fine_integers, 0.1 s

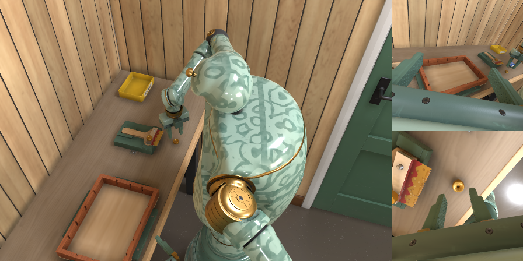R 247 -319 916, 0 0 -100, -85 -52 0, 38. L 272 298 1129, 67 -72 -15, -73 -68 3, 110. Base. Camera 102 727 2138, 4 -66 -75, -100 -6 1
24737,-31914,91556,27352,-15365,-24,3827,27184,29778,112861,18832,-7849,16024,11000,0,0,0

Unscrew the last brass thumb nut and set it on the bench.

25280,-31712,92693,23337,-20960,-40,3827,27189,29771,112885,18834,-7851,16021,11000,7,7,1
